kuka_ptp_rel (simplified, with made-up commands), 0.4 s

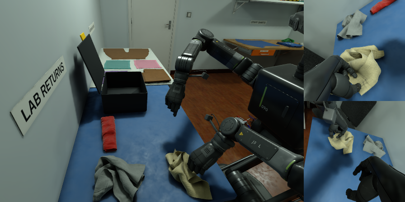R joints 133 43 -122 106 112 -50 -1, 490 -141 138, -10 -14 -99, 57 81 -17, 24, tips 15 20 124, 15 74 125, 6 44 74, -10 40 66, -21 39 60. L joints 104 34 -107 121 50 -81 111, 473 89 21, -2 -9 -100, -97 -24 4, 6, tips 15 -32 125, 15 -62 125, 7 -43 73, -10 -40 65, -21 -39 59. Torso joints 188. Base. Camera 749 437 577, -19 -82 -53, -98 19 5

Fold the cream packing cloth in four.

R: GRIP(24.3)
L: PTP_REL {A1 -0.37, A2 -0.18, A3 -0.16, A4 -0.17, A5 -0.43, A6 0.08, A7 0.20}
L: GRIP(6.1)
